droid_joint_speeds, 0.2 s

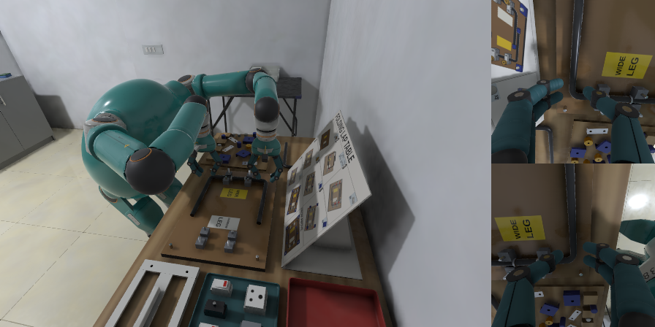R joints 115 58 -64 138 102 -93 -83, 322 -88 76, 0 0 -100, -99 -17 0, 29, tips 0 -24 145, 12 22 146, -12 23 146. L joints 128 31 -81 77 -79 89 -97, 527 -52 76, -1 0 -100, -98 -18 1, 30, tips 0 24 146, 12 -23 146, -12 -23 146. Torso joints 351. Base. Camera 706 -689 563, -30 78 -55, 94 34 -4

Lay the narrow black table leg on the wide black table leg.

[0.12, 0.02, 0.12, -0.06, 0.21, -0.07, -0.02, 0.76, 0.000, 0.000, 0.000, 0.000, 0.000, 0.000, 0.000, 0.000, 0.000, 0.09, 0.01, 0.06, -0.05, 0.07, 0.11, -0.02, 0.76, 0.000, 0.000, 0.000, 0.000, 0.000, 0.000, 0.000, 0.000, 0.000, 0.000, 0.000, 0.000, 0.00]
